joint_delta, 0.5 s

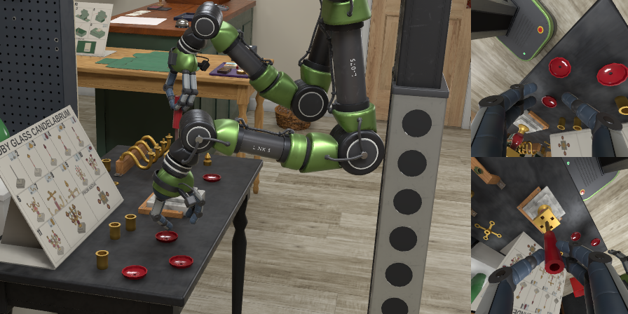R joints -21 7 127 -22 -101 -131, 487 -80 1027, 7 24 -97, -83 55 8, 11, tips 0 -13 144, 12 18 146, -12 12 145. L joints 21 -18 121 6 -75 -155, 376 267 856, -2 -39 -92, 77 58 -27, 37, tips 0 28 145, 12 -27 147, -12 -27 147. Torso joints 667. Base. Camera -24 1657 1491, 19 -93 -32, -98 -21 3

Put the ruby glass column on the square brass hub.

R499441445503607543489t500515493i500481492m500490496 L499499501500500501499t500499499i500500500m500500500 B500500500
